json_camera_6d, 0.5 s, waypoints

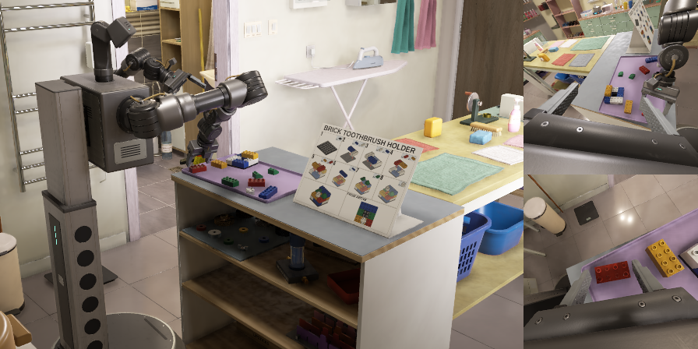R -256 -51 2614, -29 61 74, 86 -17 48, 73. L -273 -328 2657, 85 52 -14, -49 65 -58, 110. Base. Camera 870, 0 -94 -33
{"right": {"position": [-0.256, -0.051, 2.614], "rotation": [-0.418, -0.775, 0.474, 0.862, -0.174, 0.475], "gripper": 0.073}, "left": {"position": [-0.273, -0.328, 2.657], "rotation": [0.208, -0.559, -0.803, -0.492, 0.649, -0.579], "gripper": 0.110}, "base": [0.000, 0.000, 0.000]}

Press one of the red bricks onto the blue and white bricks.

{"right": {"position": [-0.256, -0.034, 2.621], "rotation": [-0.413, -0.773, 0.481, 0.865, -0.169, 0.472], "gripper": 0.073}, "left": {"position": [-0.272, -0.328, 2.658], "rotation": [0.208, -0.559, -0.803, -0.493, 0.649, -0.580], "gripper": 0.110}, "base": [0.000, 0.000, 0.000]}
